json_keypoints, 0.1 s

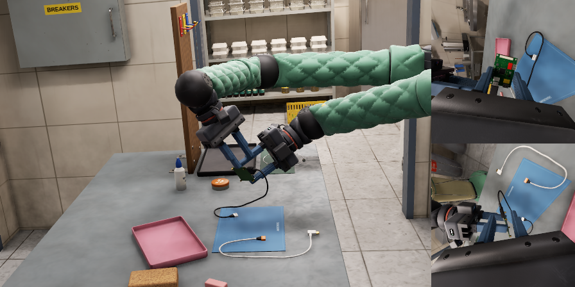R 781 -438 181, -36 33 -87, 91 -11 -41, 33. L 743 -457 130, 77 -43 -48, -36 33 -87, 44. Camera 1669 407 618, -66 -69 -31, -70 71 -8
{"right": {"points": [823.5, -477.4, 285.8, 756.8, -435.0, 191.7, 804.9, -440.8, 170.0]}, "left": {"points": [651.1, -405.8, 187.4, 731.6, -446.4, 102.0, 754.7, -467.4, 157.6]}}

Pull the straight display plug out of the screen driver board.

{"right": {"points": [821.5, -475.9, 282.9, 756.2, -433.7, 188.1, 801.5, -439.2, 167.6]}, "left": {"points": [651.1, -405.8, 187.3, 734.2, -448.6, 108.0, 752.3, -465.1, 151.6]}}
